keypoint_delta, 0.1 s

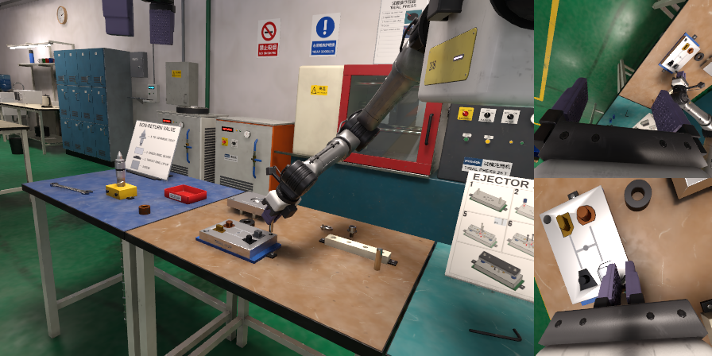R 28 348 916, -41 81 42, 72 0 70, 11. L -194 -83 536, -3 100 5, 24 -4 97, 94. Base. Camera 439, 1 24 97, 100 -6 0

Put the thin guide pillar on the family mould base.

R500503500508501507492501493 L500500500 B500500500
